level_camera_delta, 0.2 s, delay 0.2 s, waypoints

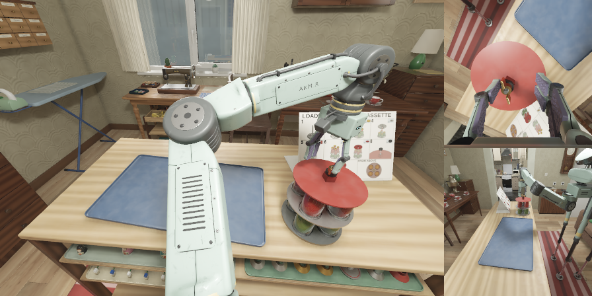R 284 307 387, 0 100 0, -51 0 86, 66. Base. Camera 565, 0 57 82, 100 0 0

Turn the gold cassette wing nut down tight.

R527511489500500501499 B500500500
